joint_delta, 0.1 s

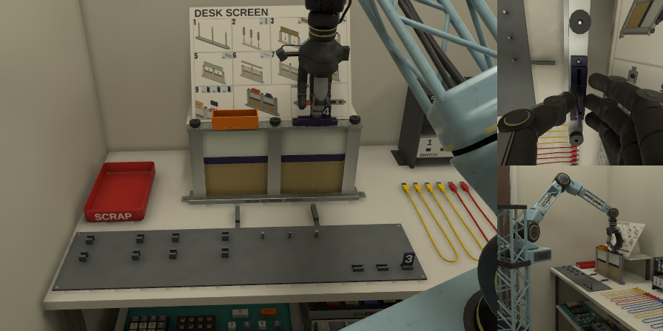R joints -13 44 -42 91 36 51 -14, 790 -198 269, 11 -5 -99, 89 -44 12, 9, tips 0 -17 176, 30 19 178, 0 14 178, -30 19 178. Torso joints 568. Base. Camera -116 449 761, 76 -39 -52, -46 -89 -1

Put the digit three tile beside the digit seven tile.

R500500500500500500500505t500496500i500501500m500505500r500499500
